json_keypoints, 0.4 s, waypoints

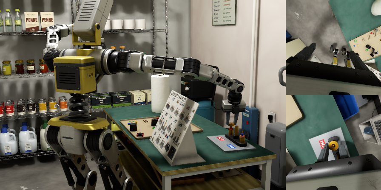R 375 -652 94, 24 13 -96, 49 -87 0, 29. L 511 264 410, 0 0 -100, 2 -100 0, 110. Base. Camera -1357 -988 581, 88 43 -19, 44 -90 -2
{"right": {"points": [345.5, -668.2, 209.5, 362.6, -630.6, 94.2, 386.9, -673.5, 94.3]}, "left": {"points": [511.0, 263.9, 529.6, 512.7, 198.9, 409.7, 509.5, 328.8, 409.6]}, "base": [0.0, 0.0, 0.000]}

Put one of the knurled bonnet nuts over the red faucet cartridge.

{"right": {"points": [345.4, -668.4, 190.4, 369.6, -643.4, 75.1, 379.5, -661.0, 75.1]}, "left": {"points": [511.0, 264.0, 529.4, 512.6, 199.0, 409.4, 509.5, 328.9, 409.4]}, "base": [0.1, 0.0, 0.000]}
